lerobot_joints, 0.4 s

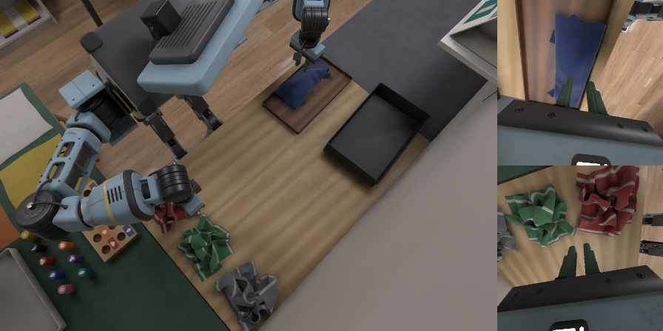R joints 146 52 -96 116 -73 95 -24, 452 -238 149, 0 -1 -100, -100 3 0, 15. L joints 139 90 -87 134 103 -103 -42, 339 390 115, 0 0 -100, -100 -4 0, 26. Torso joints 306. Base. Camera 701 -241 1004, -23 23 -94, 70 71 0
{"right_j1.pos": 145.7, "right_j2.pos": 52.5, "right_j3.pos": -95.6, "right_j4.pos": 116.2, "right_j5.pos": -73.0, "right_j6.pos": 95.2, "right_j7.pos": -24.4, "right_grip.pos": 13, "left_j1.pos": 138.6, "left_j2.pos": 89.6, "left_j3.pos": -87.2, "left_j4.pos": 134.3, "left_j5.pos": 102.8, "left_j6.pos": -102.8, "left_j7.pos": -41.9, "left_grip.pos": 23, "t1.pos": 306.0, "forward.pos": 0.0, "left.pos": 0.0, "turn_left.pos": 0.0}

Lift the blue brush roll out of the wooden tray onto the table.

{"right_j1.pos": 145.8, "right_j2.pos": 52.2, "right_j3.pos": -95.6, "right_j4.pos": 116.3, "right_j5.pos": -72.9, "right_j6.pos": 95.3, "right_j7.pos": -24.1, "right_grip.pos": 13, "left_j1.pos": 138.6, "left_j2.pos": 90.0, "left_j3.pos": -87.3, "left_j4.pos": 134.2, "left_j5.pos": 102.7, "left_j6.pos": -102.7, "left_j7.pos": -42.3, "left_grip.pos": 23, "t1.pos": 306.0, "forward.pos": -1.1, "left.pos": 9.9, "turn_left.pos": 0.0}
